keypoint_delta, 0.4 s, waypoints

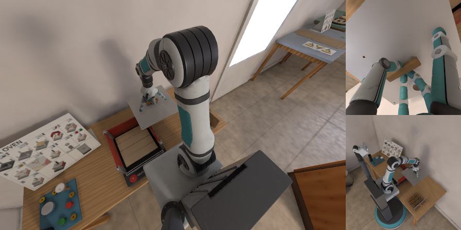R -145 609 525, 0 100 0, -54 0 84, 14, tips 0 -17 146, 95 -31 143, 7 12 146, -8 12 145, -95 -31 143. Base. Camera 844, 0 83 56, 100 0 0

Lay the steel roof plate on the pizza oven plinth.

R446482394502500497497500504t500534474i500500500m489470478r511474480l495498496 B500500500
